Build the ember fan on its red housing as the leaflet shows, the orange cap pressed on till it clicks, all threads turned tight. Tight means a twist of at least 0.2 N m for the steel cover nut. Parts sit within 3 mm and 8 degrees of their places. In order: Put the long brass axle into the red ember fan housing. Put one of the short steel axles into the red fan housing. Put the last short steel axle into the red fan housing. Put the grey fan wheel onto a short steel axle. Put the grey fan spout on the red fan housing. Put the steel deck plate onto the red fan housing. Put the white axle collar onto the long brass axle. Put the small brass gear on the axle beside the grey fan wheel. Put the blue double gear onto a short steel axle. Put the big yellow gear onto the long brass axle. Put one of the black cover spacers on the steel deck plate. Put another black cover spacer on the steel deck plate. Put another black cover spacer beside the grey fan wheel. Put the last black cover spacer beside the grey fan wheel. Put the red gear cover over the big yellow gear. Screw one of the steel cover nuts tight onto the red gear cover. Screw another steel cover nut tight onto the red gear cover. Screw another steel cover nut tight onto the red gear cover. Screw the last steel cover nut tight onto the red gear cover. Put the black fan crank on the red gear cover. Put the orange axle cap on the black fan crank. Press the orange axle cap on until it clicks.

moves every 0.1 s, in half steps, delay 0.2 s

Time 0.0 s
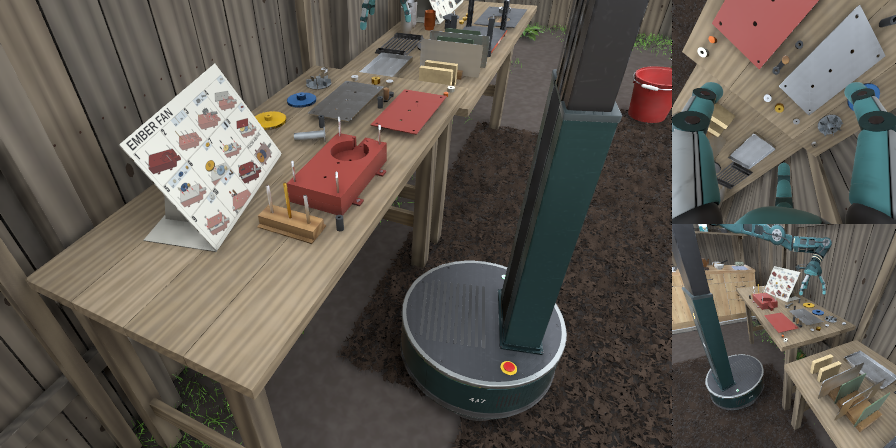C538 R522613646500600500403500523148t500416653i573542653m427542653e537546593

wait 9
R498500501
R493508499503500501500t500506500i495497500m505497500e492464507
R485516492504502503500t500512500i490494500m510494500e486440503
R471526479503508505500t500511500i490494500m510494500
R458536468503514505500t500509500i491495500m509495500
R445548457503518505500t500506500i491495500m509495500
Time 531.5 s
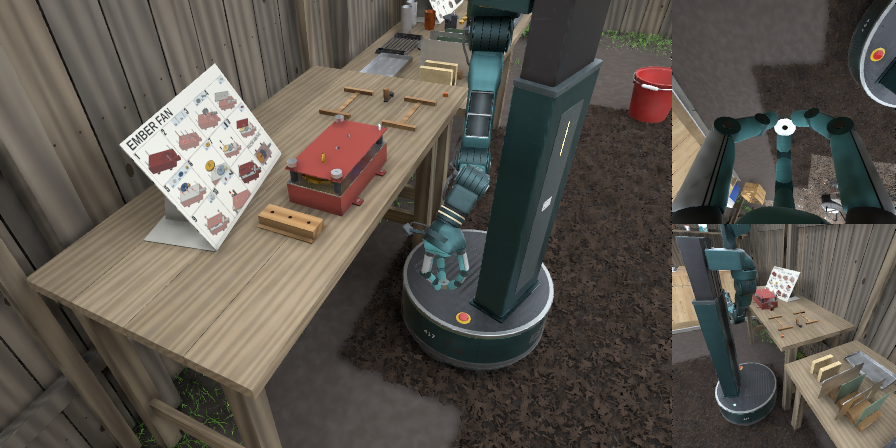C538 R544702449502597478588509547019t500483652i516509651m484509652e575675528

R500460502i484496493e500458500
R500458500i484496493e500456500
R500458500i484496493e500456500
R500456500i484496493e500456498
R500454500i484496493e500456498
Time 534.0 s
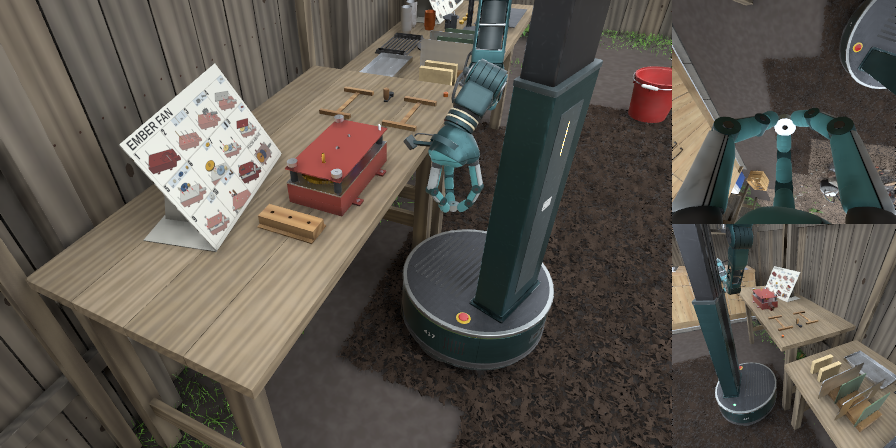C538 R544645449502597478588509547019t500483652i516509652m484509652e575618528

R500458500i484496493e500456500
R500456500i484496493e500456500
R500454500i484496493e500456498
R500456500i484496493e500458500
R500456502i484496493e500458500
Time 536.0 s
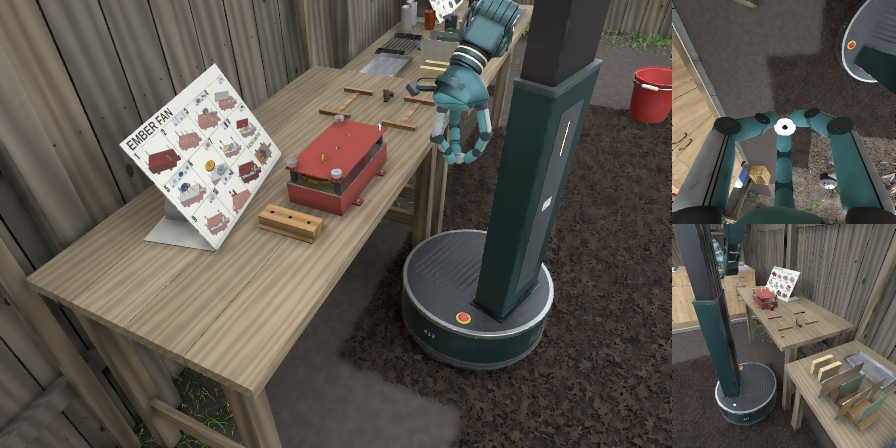C538 R544618449502597478588509547019t500483652i516509652m484509652e575590529

R480504541508504498500t499510495i484496493
R473508557510508498500t499510495i484496493
R465510575512510497500t499510495i484496493
R462510590512512497500t499510495i484496493
R462510598512514499500t499510495i484496493
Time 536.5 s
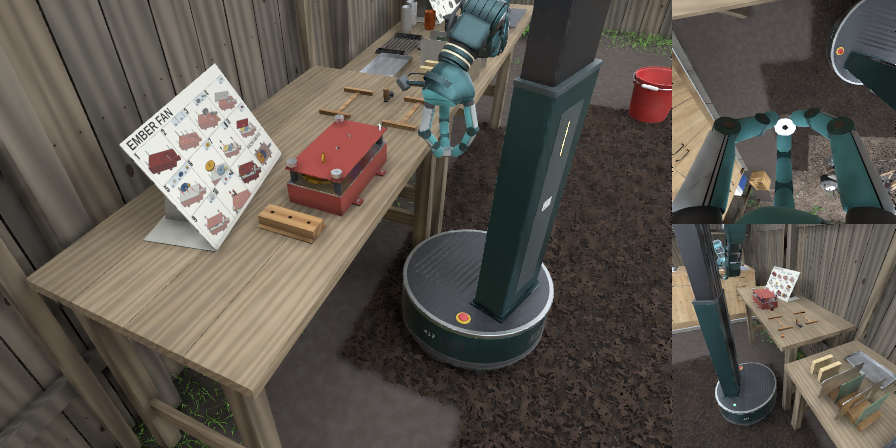C538 R538620462503599485591504542019t500483652i516509652m484509652e573592534

R462512600513514501500i484496493
R465512602511516502500i484496493
R465512602508516500500i484496493
R467512601508516500500i484496493
R469514603508516500500i484496493
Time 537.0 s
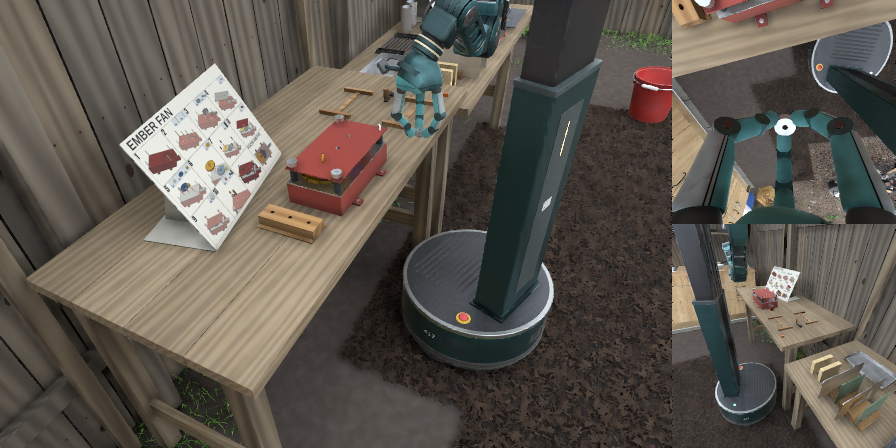C538 R528623488501600493595501530019t500483652i516509652m484509652e573599548

R469514603506516501500i484496493
R467512603504514501500i484496493
R467510601504514501500i484496493
R467510601504516499500i484496493
R469510601504518499500i484496493
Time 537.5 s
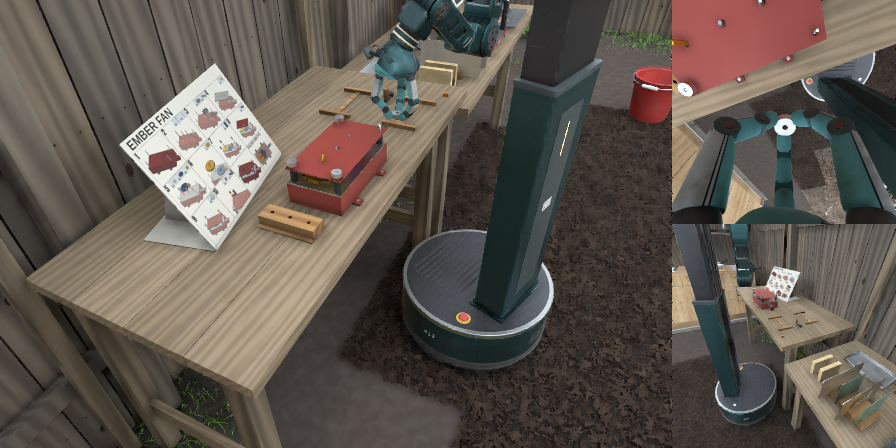C538 R520627516501600498599500516019t500483652i516509652m484509652e576603562

R471516592504516501500i484496493
R480532568502512502500i484496493
R490544541502508502500i484496493
R496540519t499510496i484496493
R499528504t499510496i484496493
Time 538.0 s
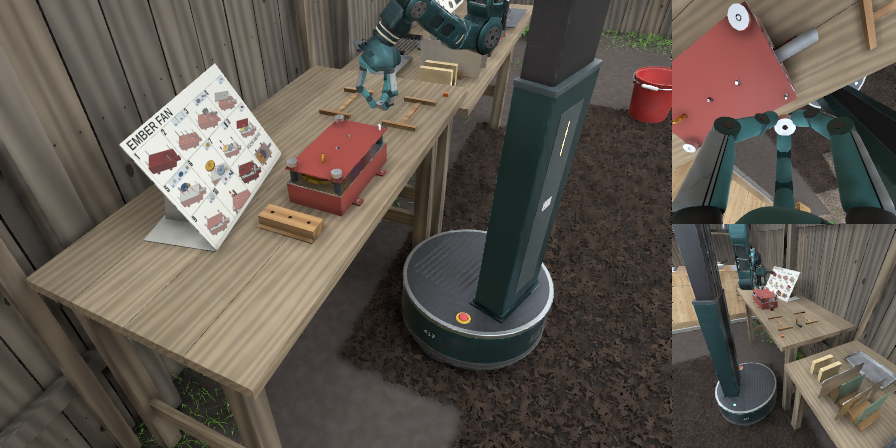C538 R514634537501600499600499504019t500483652i516509652m484509652e581604570

R500514500i484496493
R500504498t499511495i484496493
Rt499511495i484496493
Rt499511495i484496493
Rt499510495i484496493
Rt499510495i484496493
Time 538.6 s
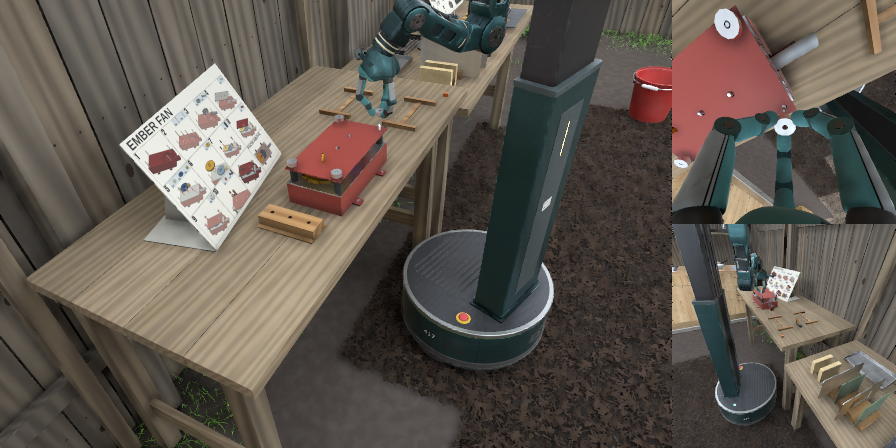C538 R513638537500600500600500503019t500483652i516509652m484509652e582604571

Rt499510495i484496493
R500498500t499510495i484496493
Rt499510495i484496493
Rt499510495i484496493m516491491
Rt499510495i484496493
Rt499510495i484496493
R500502500t499510495i484496493
R498508500i484496493
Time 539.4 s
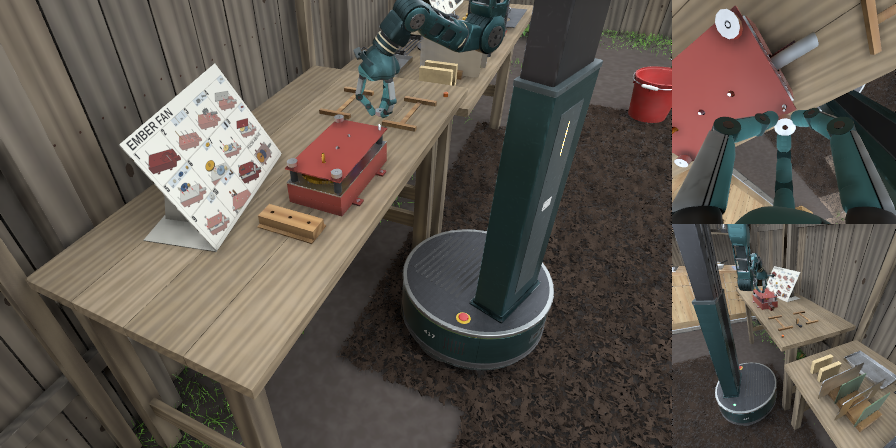C538 R513637537500600500600500503019t500483652i516509652m484509652e582604571

R498512500t499510496i484496493
R500512500t499510496i484496493
R500510500i484496493
R500510500498500502500t499511495i484496493
R500512500t499511495i484496493
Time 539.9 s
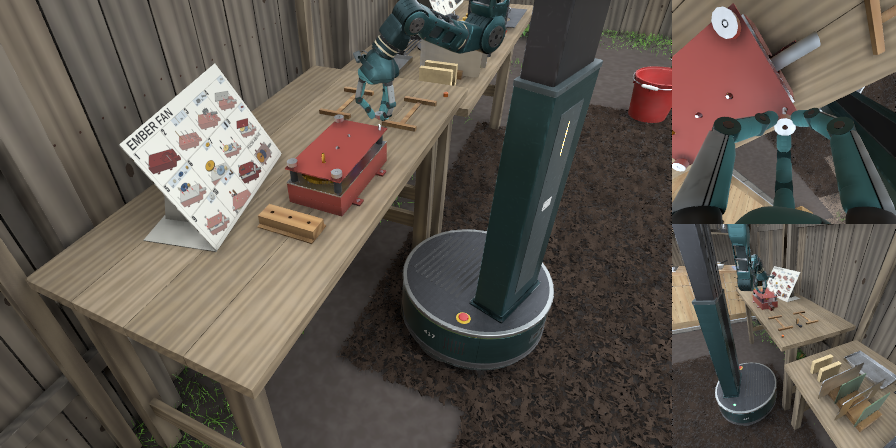C538 R513640537500600500600500503019t500483652i516509652m484509652e583604571

R500512502t499511495i484496493
R500512502t499510495i484496493
R500512500t499510495i484496493
R500510498t499511495i484496493
R500510500t499510495i484496493
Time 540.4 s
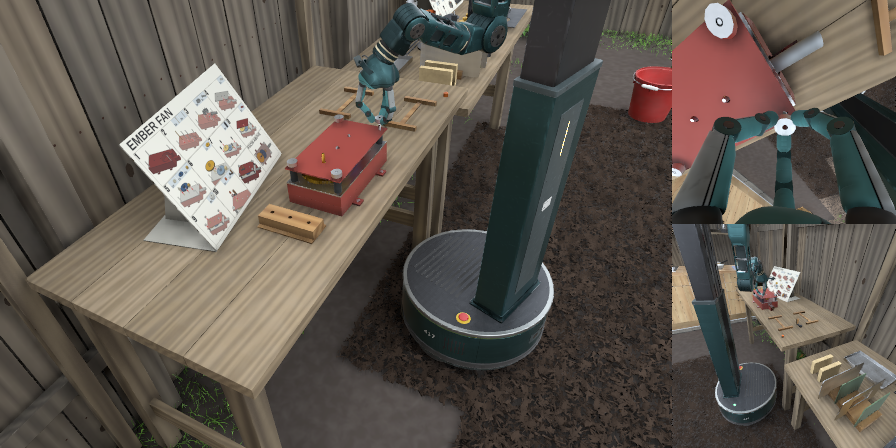C538 R513643537499600500600501503019t500483652i516509652m484509652e584605572

R500512500t499510495i484496493
R500512500t499510495i484496493
R500510500t499510495i484496493
R500510500t499510495i484496493
R500510500t499510495i484496493
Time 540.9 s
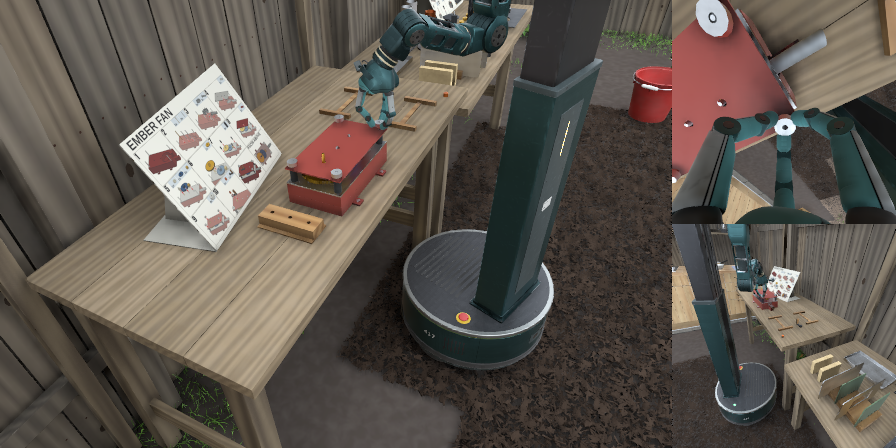C538 R513646537499600500600501503019t500483652i516509652m484509652e585605573

Rt499510495i484496493
R500500500t499510495i484496492
Rt499510495i484496493
Rt499511495i484496493
Rt499510496i484496493
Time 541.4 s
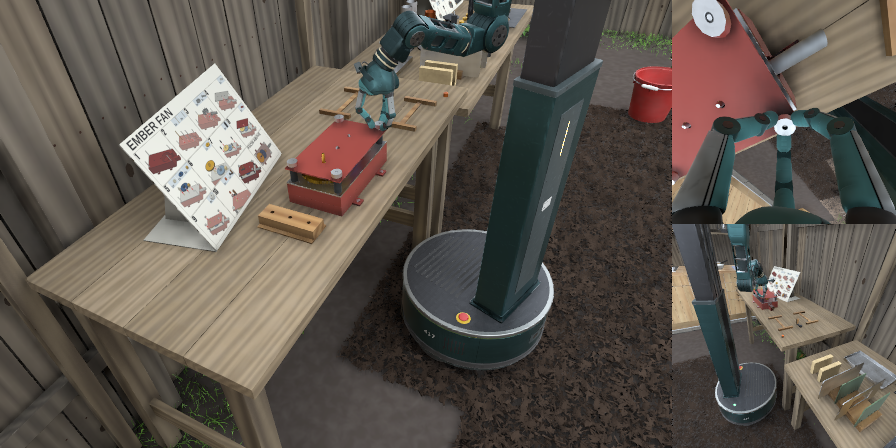C538 R513647537499600500600501503019t500483652i516509651m484509652e585605573

Rt499510496i484496493
Rt499510495i484496493
Rt500505498i492498497m508495496
Rt500500499i499500500m501500500
Rt500499500i501500500m499500500
Rt500498500i501501500m499501500
Rt500498500i502501500m499501500
Rt500498500i502501500m498501500
Rt500498500
Rt500498500
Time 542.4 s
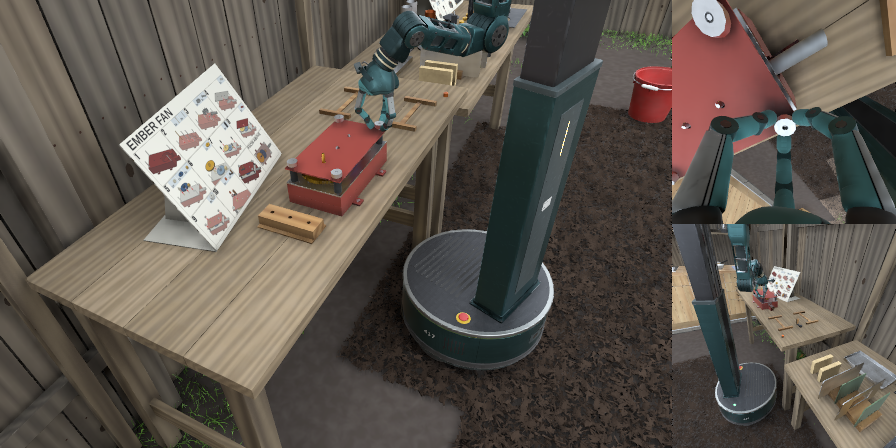C538 R513647537499600500600501503026t500480652i519511652m481511652e585605573

R485500499t500498500
R460502496t500498500i501501500m499501500
R478502484
R538502465
R565502488
R544500542i493496498
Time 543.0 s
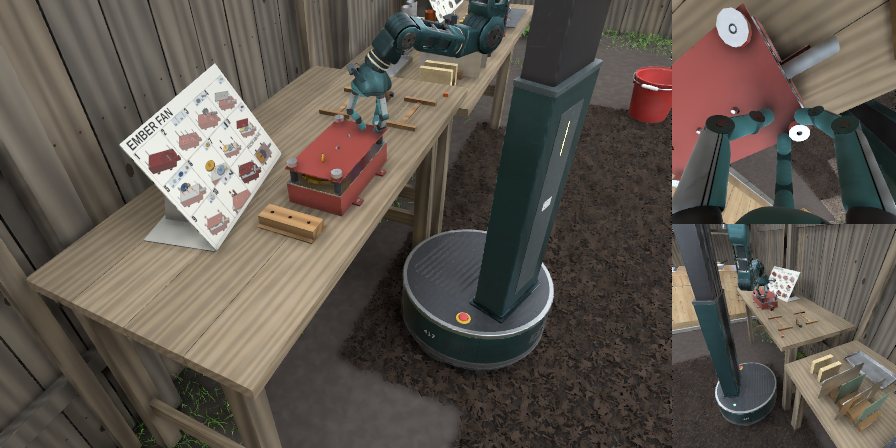C538 R509647536499600500600501503032t500477652i523513653m480512652e583604571

R493498555i495497499
R445502512502502498500i498499500
R454500465
R515500446
R555502480
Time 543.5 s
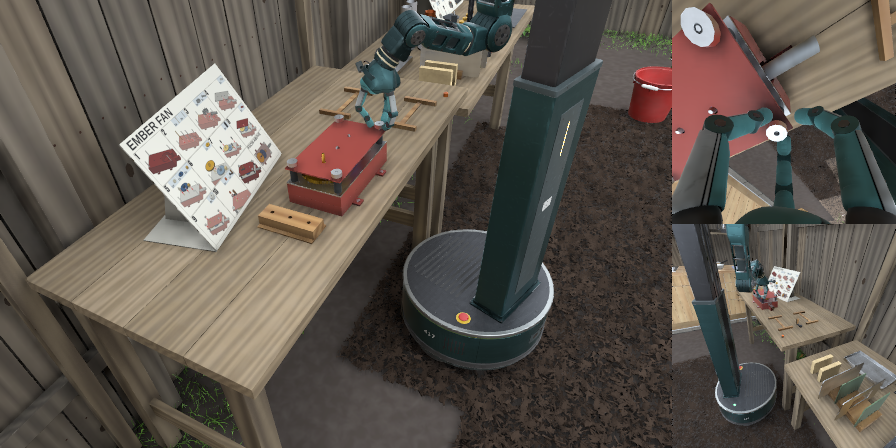C538 R510647538499600499600501503033t500476652i520512652m476514653e582604571

R541500540
R494498557
R448502513t500504499
R454500465
R513500444
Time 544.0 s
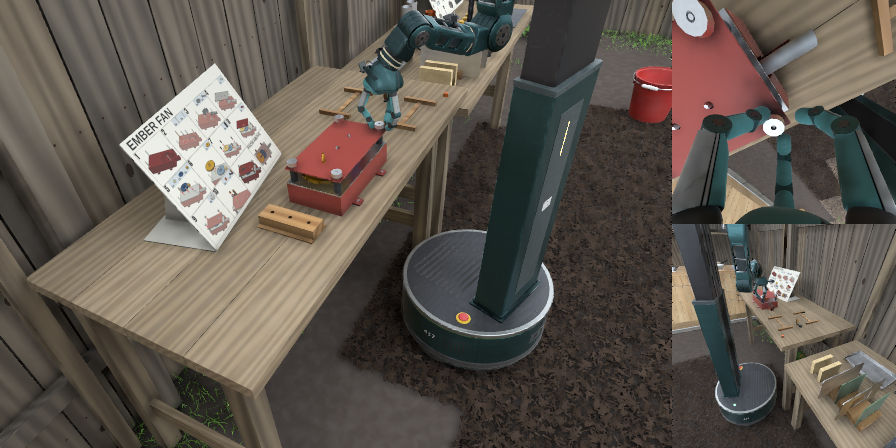C538 R514647540500600500600500503032t500475652i520512653m478512652e585605573

R553502478i501500500
R541500540i494496498
R496498558i495497498
R448500513t500503499i498499499
R453500463t500503499
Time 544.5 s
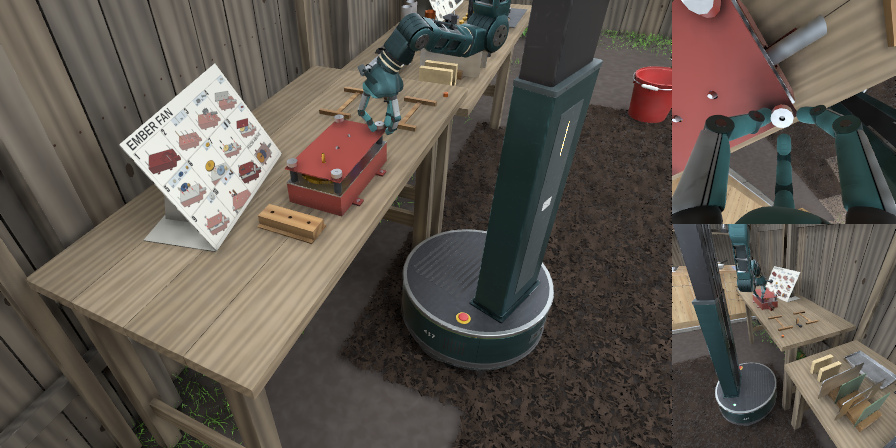C538 R516647539499600500600501503034t500473654i521512653m479512652e588605575

R513500444
R553504478t500501500
R541502540t500499500i494496499
R494498559t500499500i495497499
R448500515t500503499i499499500
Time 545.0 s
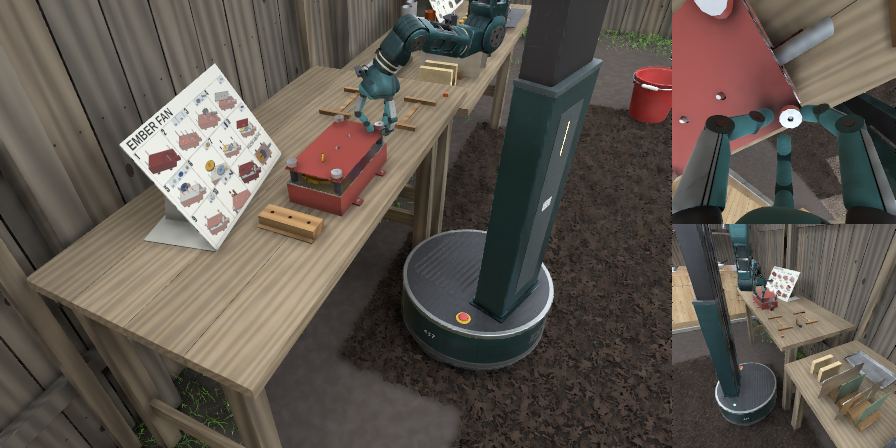C538 R516648535500600500600500503033t500476652i522513653m479512652e587605574

R455500463
R512500442
R553502478
R540500543
R494498559i495497498
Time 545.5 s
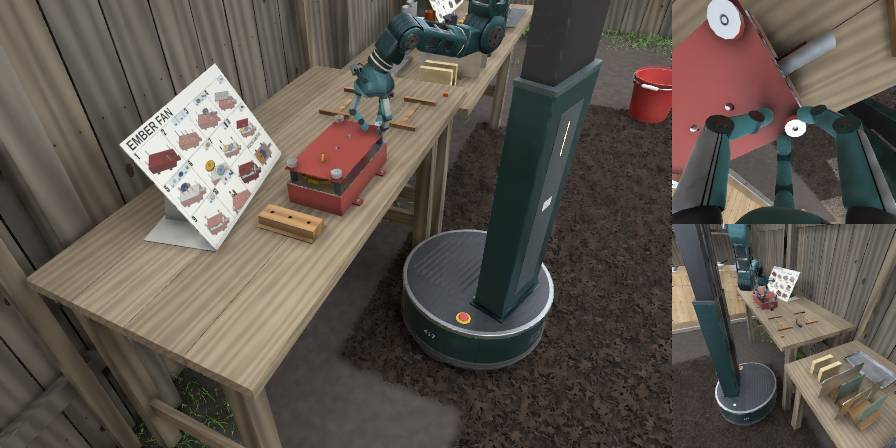C538 R513648534500600500600500503036t500476652i527515654m479512652e585605573

R448500513i499499499
R453500463t500503499
R513500444t500501500
R553502478i500500501
R541500540
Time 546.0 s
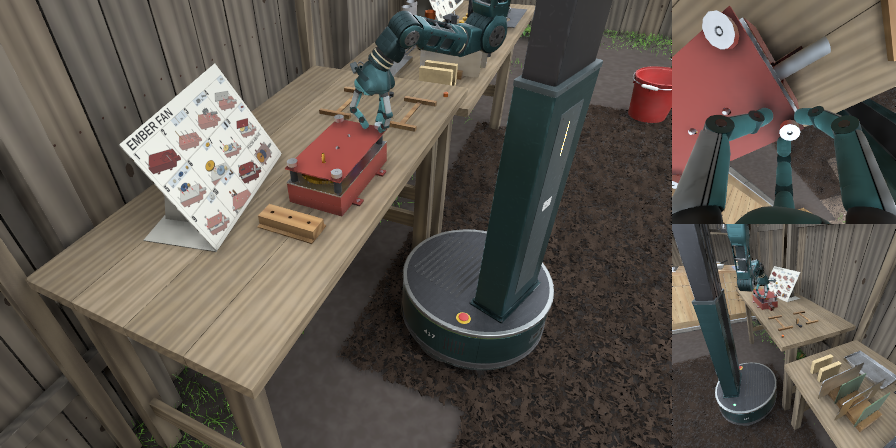C538 R510647536500600500600500503034t500476652i523513653m478513653e583604571

R494496559i495497499
R448500515i498499499
R453500463t500503499
R512500442
R553502478
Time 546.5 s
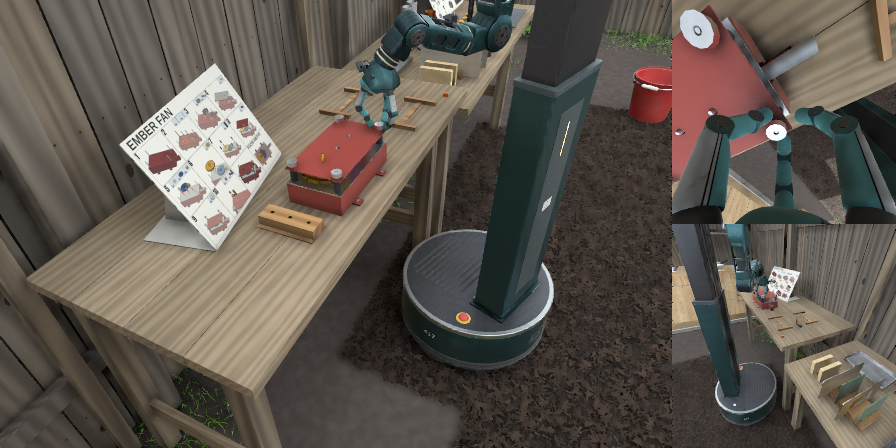C538 R511647539499600499600501503034t500476653i520512652m475514653e582604571

R541502540t500499500
R494498559i495497499
R448500513t500503499i499499500
R453500463t500503499
R513500444
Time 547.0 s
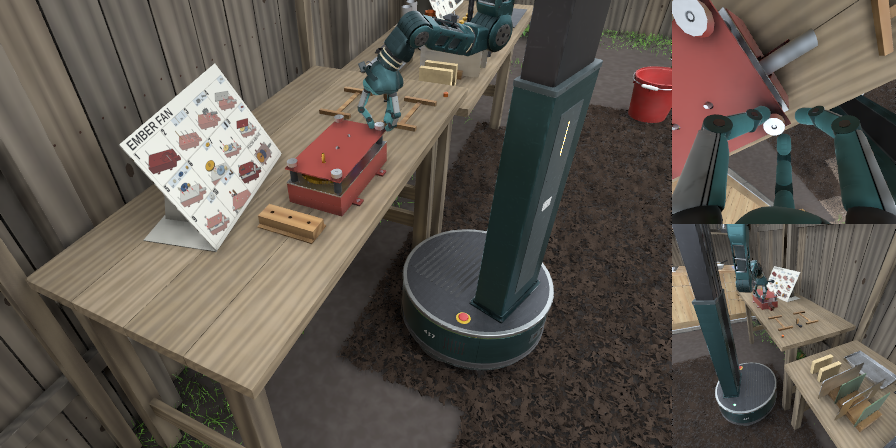C538 R514647541500600500600500503033t500475653i520512652m478513653e585605573

R553502454
R545502472
R518498490i492496497
Ri498499499
hold
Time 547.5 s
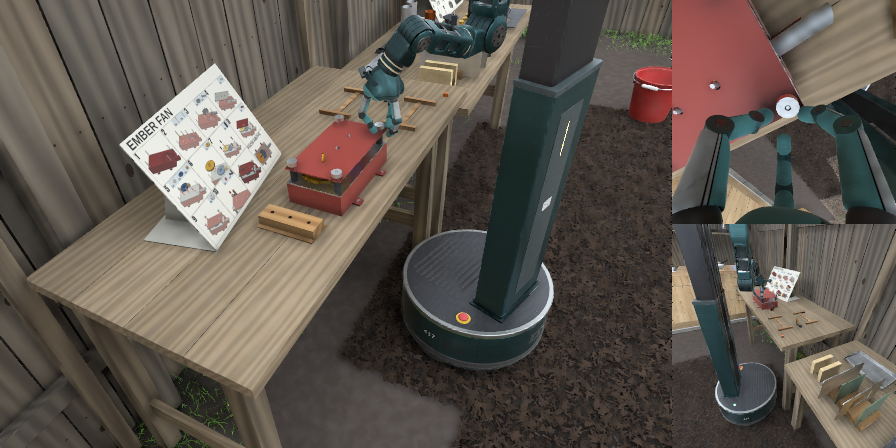C538 R517647531499600500600501503032t500476652i521512653m479512652e585605572

hold
hold
R500500500
R500500500
hold
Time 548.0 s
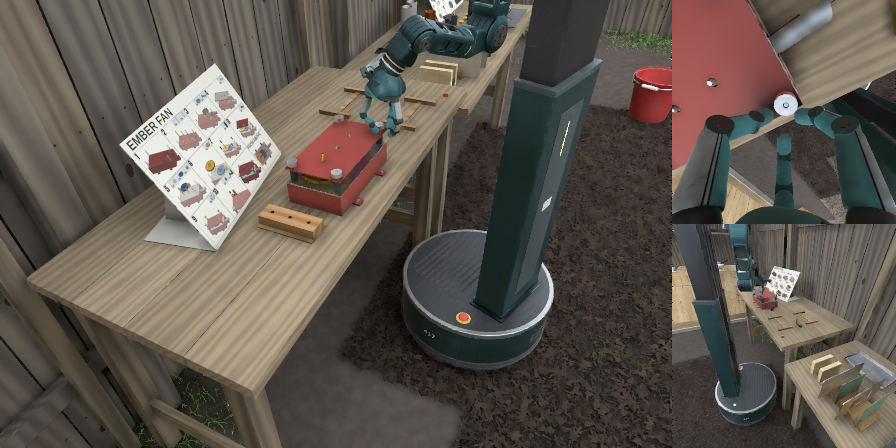C538 R517647531500600500600500503031t500476652i520512652m479512652e585605572

R498502500
hold
R499500506
R499500543
R495500579
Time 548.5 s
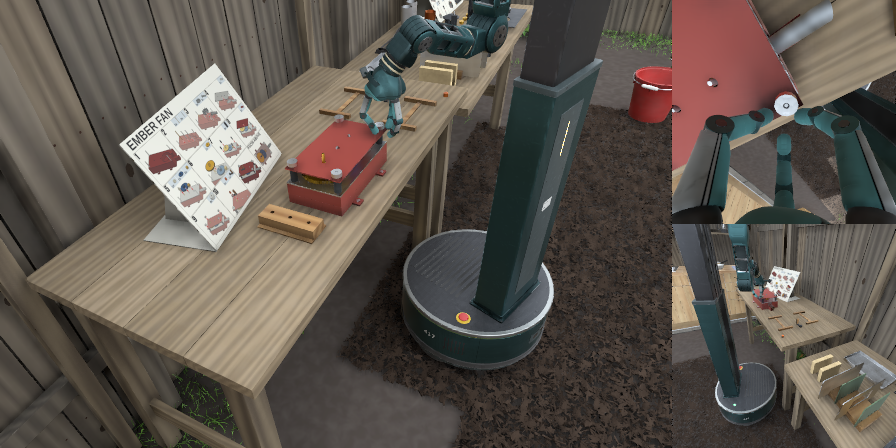C538 R516648531500600500600500503031t500476652i520512652m479512652e585605572

R465500546
R438500489
R475498448
R538500449m506496498
R554502503m502499500
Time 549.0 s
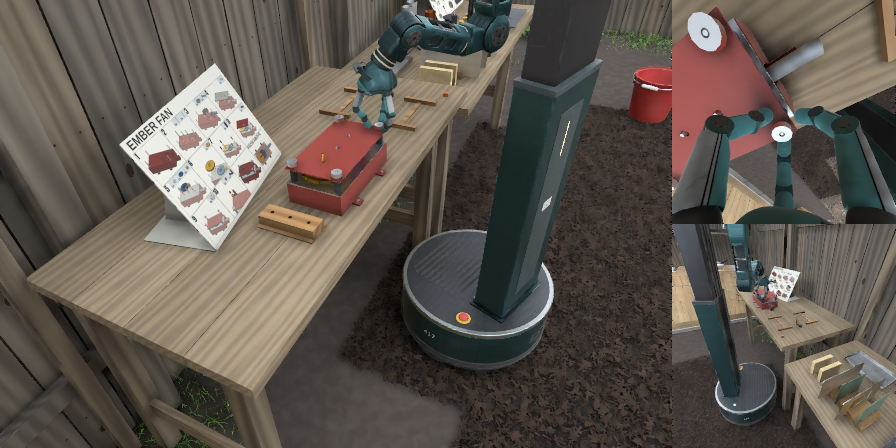C538 R509647538499600499600501503033t500476652i520512652m476514653e582604571

R523498558i493496498
R472498543
R440500486i499499500
R473500449
R536502449m506497498
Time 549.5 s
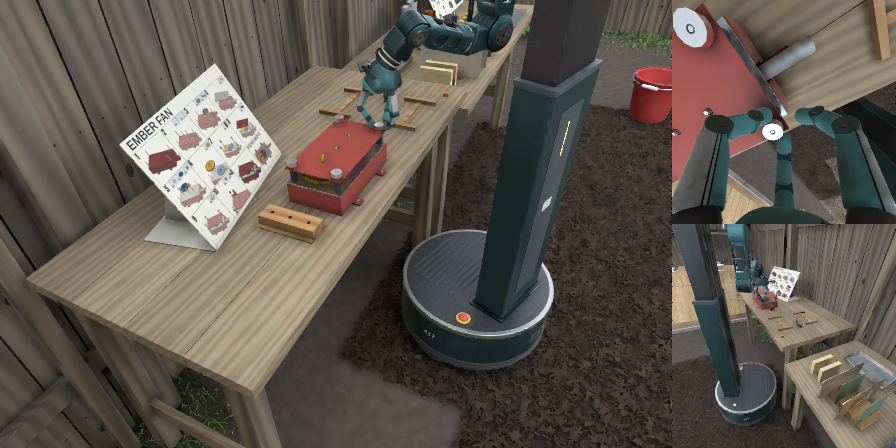C538 R513647540500600499600500503034t500476652i520512652m475514654e583605572

R554502503i499499500m502499499
R527498558498500500500i493496498
R474498542
R438500487
R473500449
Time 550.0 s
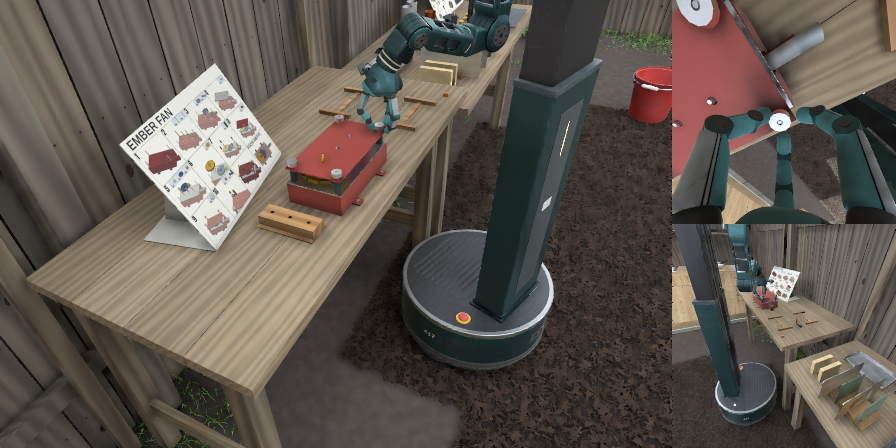C538 R516648541500600500600500503032t500475653i521512653m480512652e587605574

R534502448
R554502503
R529498557
R476498542
R440500486
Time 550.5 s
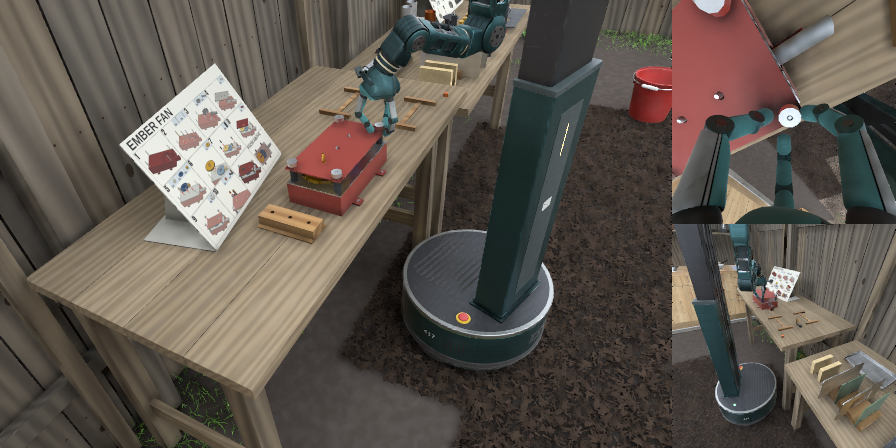C538 R515648537500600500600500503033t500475653i522513653m479512652e588605575

R471500449
R534502448
R554502503
R527496558
R474496542
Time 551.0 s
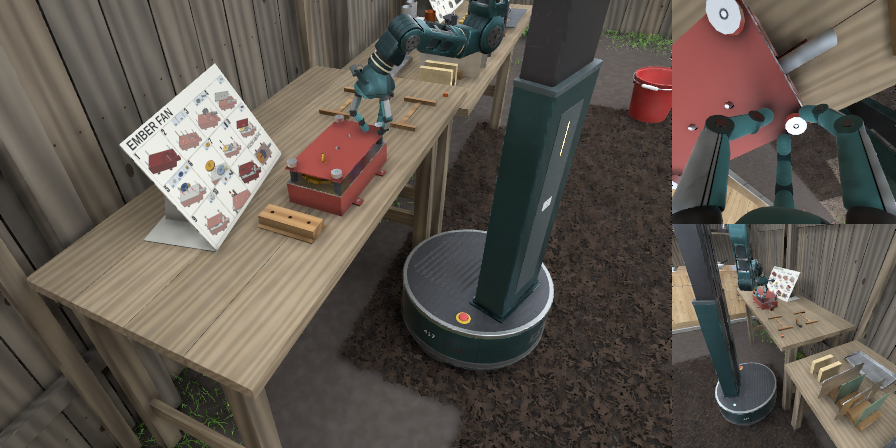C538 R514648534500600500600500503036t500476652i526515654m479512652e586605573

R440500486
R471500449
R534502448
R554502503
R527498558
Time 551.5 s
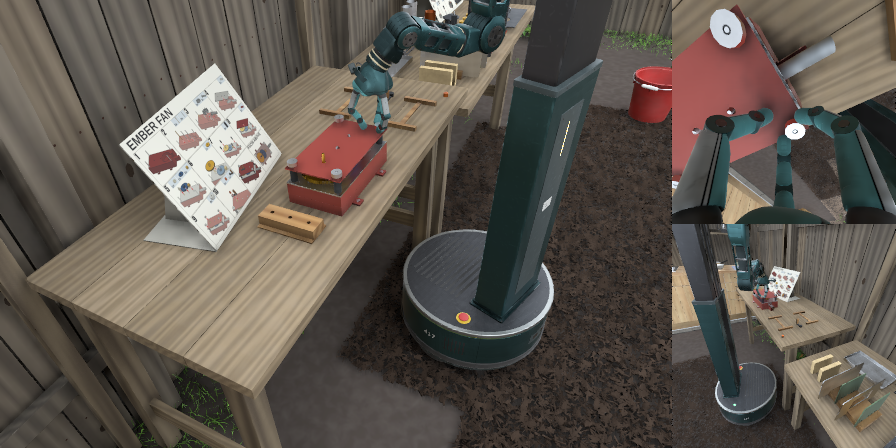C538 R510647535500600501600500503036t500476652i526515654m479512653e583604571

R477498544
R440500486
R471500449
R534502448
R554502503
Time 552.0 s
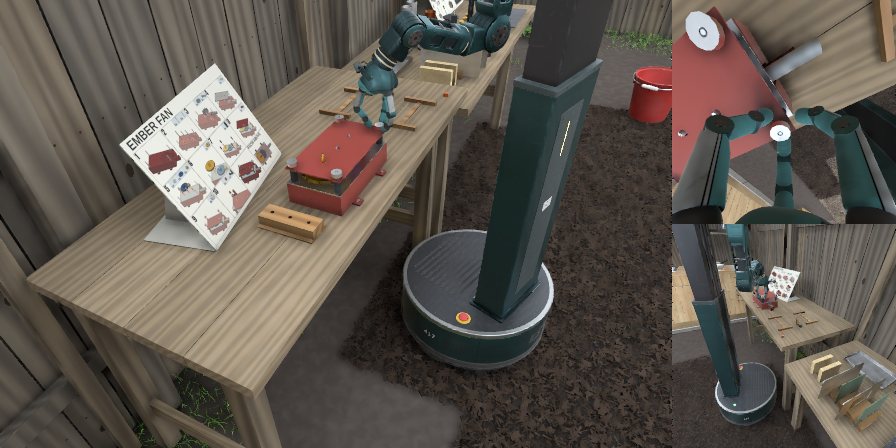C538 R509647537499600500600501503033t500476652i521512652m477513653e581604571

R531496559498498502500
R501498545500486500500
R481500490500472498500
R475500469500464500500
R486502481500464500500
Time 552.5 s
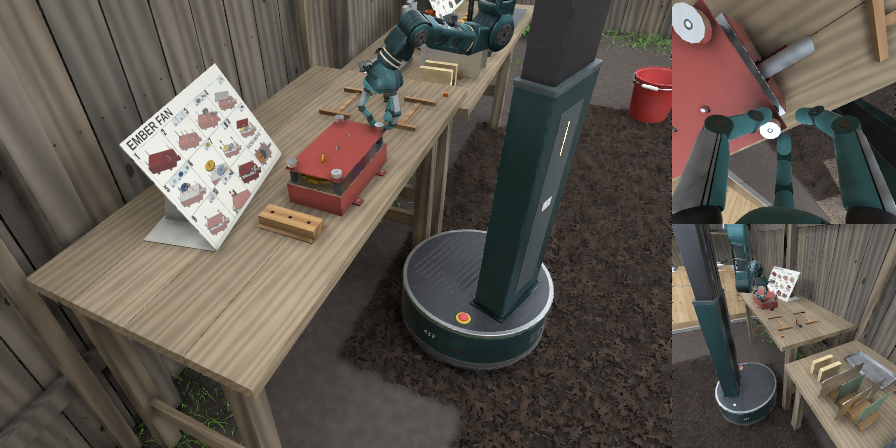C538 R516647540500600500599500510032t500475653i521512652m479512652e587605574

R497502497500476500500
R504498501
hold
hold
hold
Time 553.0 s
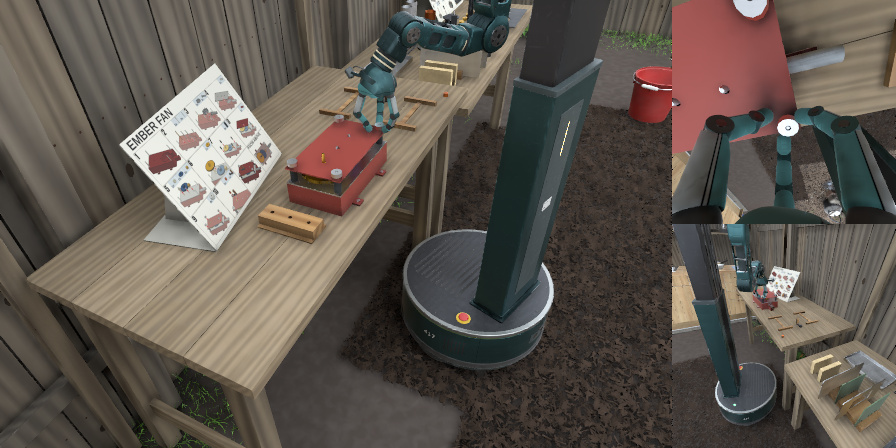C538 R513647537500600500595500531031t500476652i520512652m479512652e586605574

hold
hold
R502500500
R504500501
hold
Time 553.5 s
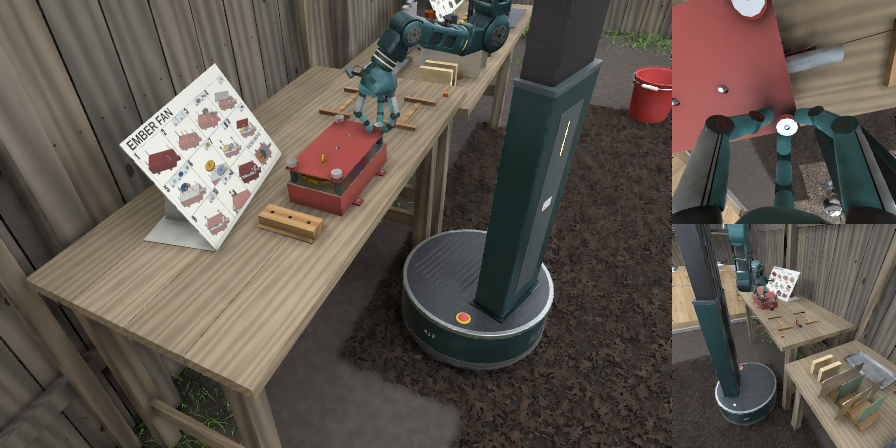C538 R513648537500600500595500530031t500476652i520512652m479512652e586605574

hold
hold
Rt500505500i496498500m504498500
hold
Rt500505500i496498500m504498500
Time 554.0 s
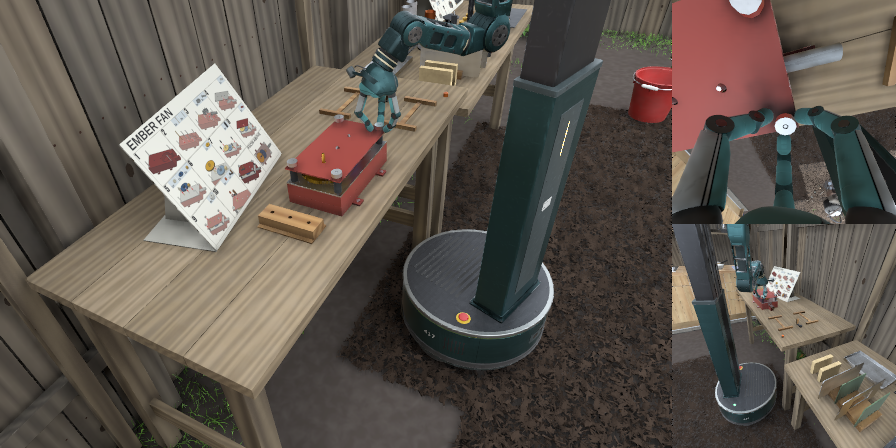C538 R513648537500600500595500530031t500476652i520512652m479512652e586605574

Rt500505500i501500500m504498500
Rt500505500m504498500
Rt500504498i493496497m506497497
Rt500511494i481489490m516491491
Rt500515491i476486486m520489487
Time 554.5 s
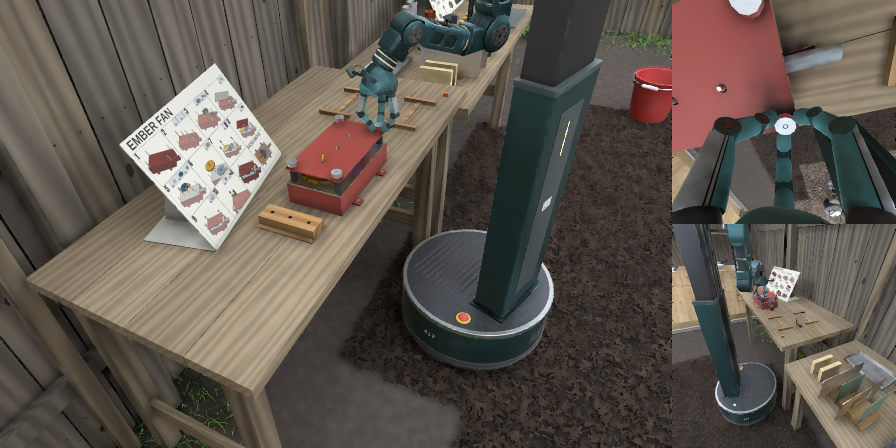C538 R513647537500600500595500530023t500483653i520511653m483510653e586605574

Rt500517490i475486485m523487485
hold
Rt500519490i474485483m525486483
Rt500521488i471483480m528484480
Rt500523486i468482477m531483477
R500498498500512500500
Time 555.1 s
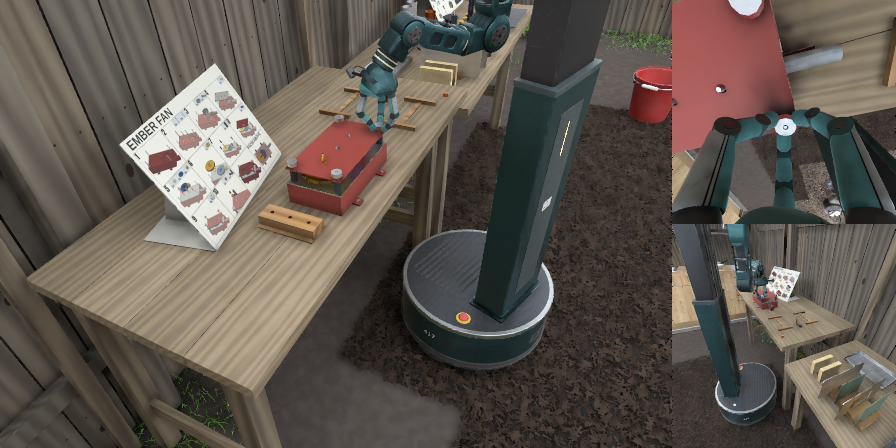C538 R513648537500600500595500530019t500484651i517510652m484509652e586605574

R500498498500540500500
R502498498500560500500
R500498498500568500500
R500498498500572500500
R500498498500572502500
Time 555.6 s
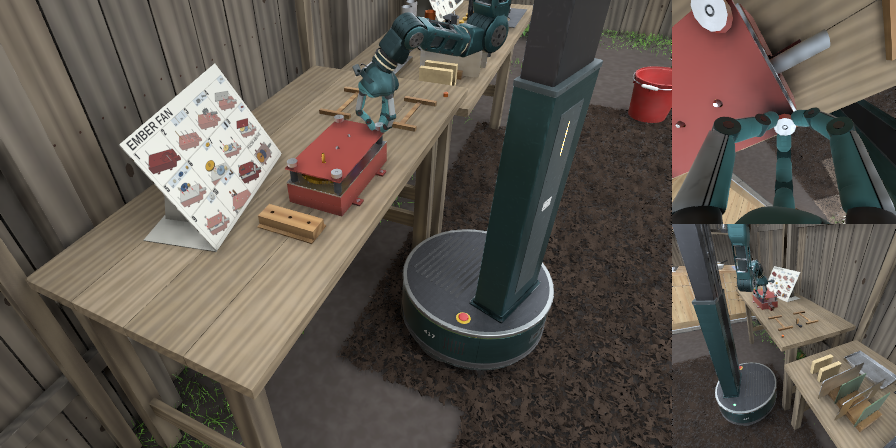C538 R513648537501600500600499495018t500484651i516509652m485509652e584605572

R500498500500572502500i469482477m529484478
R500498502500570500500i468482477m527485480
R502498502500558500500
R502498502500532500500
hold
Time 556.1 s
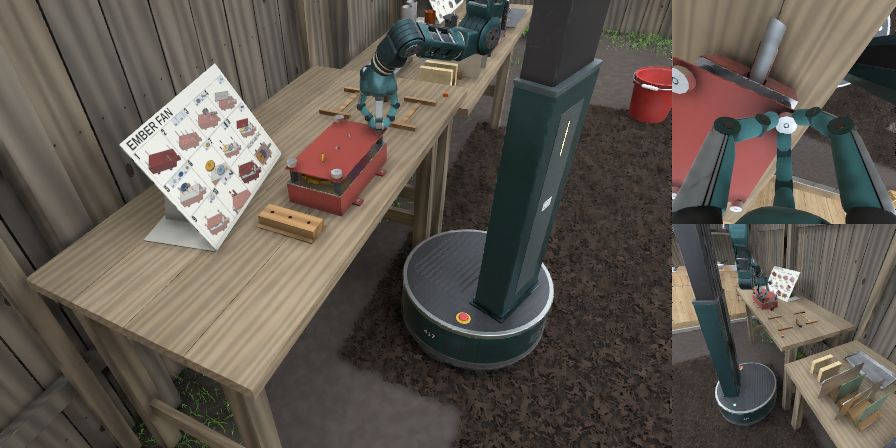C538 R513648537499600500579500439017t500484651i518510652m487507651e578604566

hold
R504500499500524500500i467481476m527486480
R504500499500548500500m527486480
R504498499500558498500m527486480
R504498499500556498500m527486480
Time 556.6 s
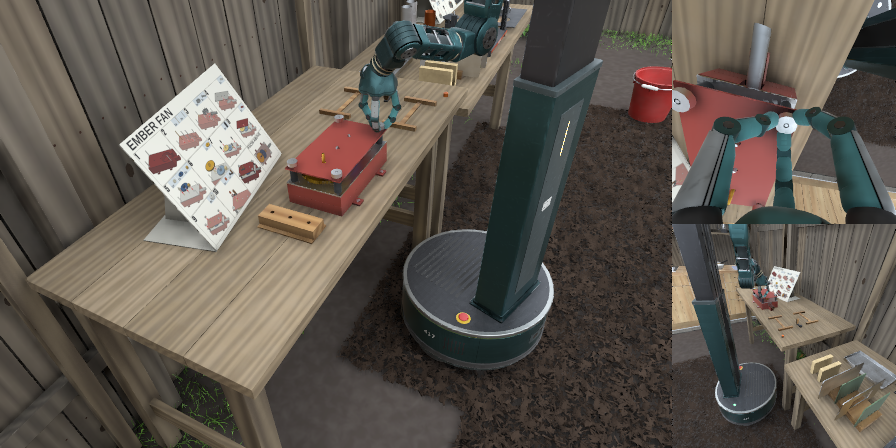C538 R513648537499600500565501424018t500484651i518510652m487507651e575603564

R504500499500536500500m527486481
R503498497500516500500m527487481
R505498497t501522487m527487481
Rt501522487m527487481
R502500500500500500500t501522487i467480475m527487481
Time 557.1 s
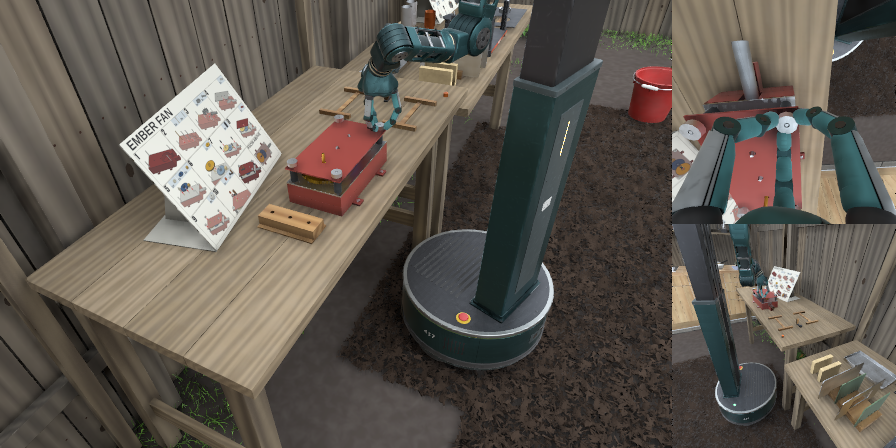C538 R512648537500600500544501410018t500484651i518511653m487507651e571602562

Rt501522487i467480475m527487481
Rt501522487i467479475m527488481
Rt501522487i467479475m527488481
R500500500500500500500t501522487i467479475m527488481
Rt501522487i467479475m527488481
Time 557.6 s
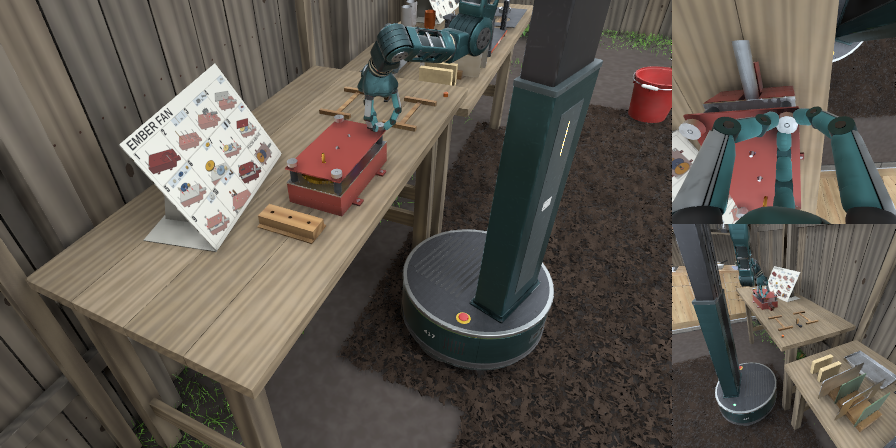C538 R512648537499600501545501411018t500485651i519511653m487507651e572602562

Rt501522487i466479475m527488481
Rt501521488i467479475m527488482
Rt501521488i468480476m526488482
Rt501510495i483489491m513495493
Rt500499500i499500500m501500500
Ri501500500m499500500
Rt500499500i501500500m499501500
Rt500499500i501500500m499501500
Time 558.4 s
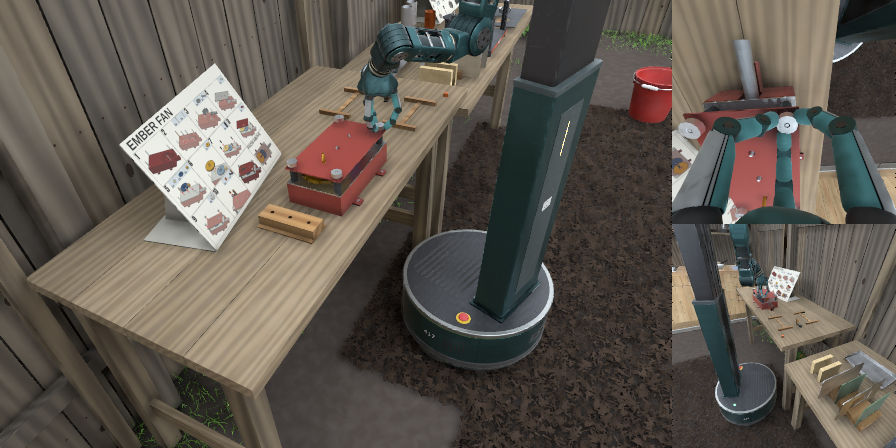C538 R512648537500600501546501411021t500483651i520512653m486508651e572602562

Rt500498500i502501500m498501500
Rt500498499
Rt500498499i502501499
Rt500499500
Rm499501500
R502500500500494500500t500498501i499499500m497502500
R504498499498482498500t500497501m497502501
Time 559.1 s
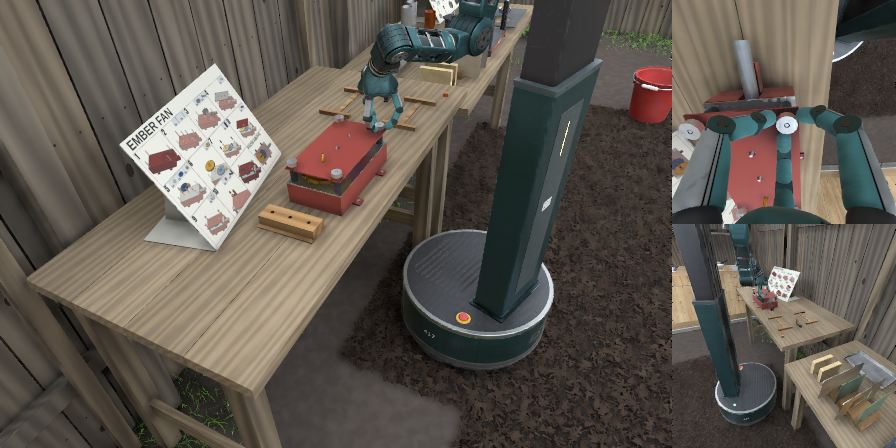C538 R512648537499600501545501411027t500480651i523513652m484510651e572602562

R503498497498472500500i498499500m497502501
R502500500500468500500t500498501
R502500500500466500500
R500500500500466500500
R500500500500466500500
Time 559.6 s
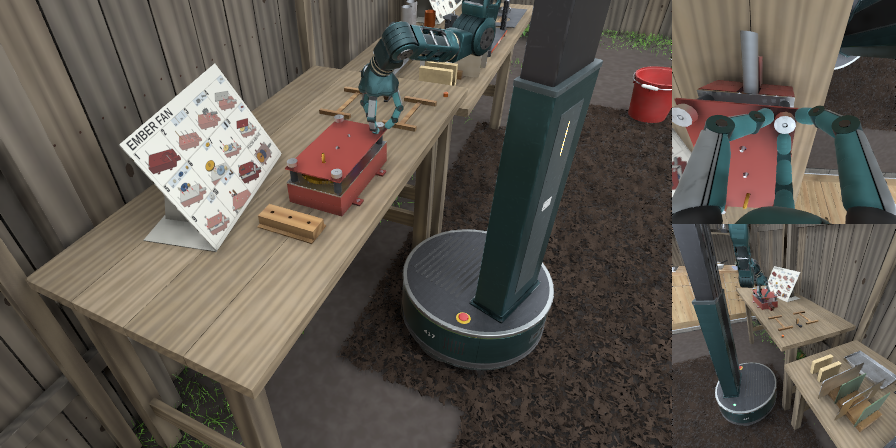C538 R513648537500600500565500424031t500477652i521512652m480512652e575603564

R500500500500466500500
R500500500500466500500
R500500500500468502500
R500500502500468502500
R500500500498466500500
